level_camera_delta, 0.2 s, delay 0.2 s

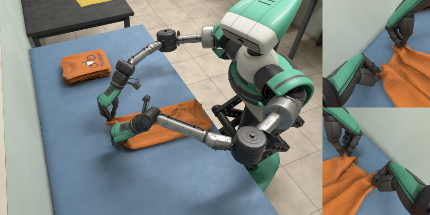R -221 892 779, -1 99 -12, -75 -9 -65, 0, tips 17 41 125, 21 53 126, 4 49 124, -13 47 122, -28 49 109. L -162 890 649, -10 99 9, 99 10 -1, 0, tips 16 -36 125, 22 -52 126, 2 -50 125, -13 -47 122, -28 -49 109. Base. Camera 1753, 0 73 68, 100 0 0

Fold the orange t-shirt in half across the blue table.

R508490502498500506500t505543473i497473486m501490494r500500500l500500500 L509490498498499506499t505456474i496527485m503511494r500500500l500500500 B500500500
